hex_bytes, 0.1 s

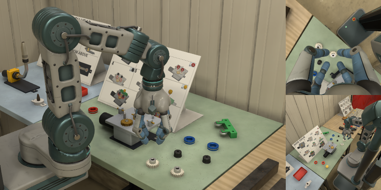R 24 649 1112, 0 100 0, -69 0 73, 39, tips 0 -29 157, 29 0 157, 0 29 157, -29 0 157. Base. Camera 1631, 0 42 91, 100 1 0

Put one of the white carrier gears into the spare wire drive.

79386D8CD7EC7F879FC14800800800800800800800800800800800800800800800
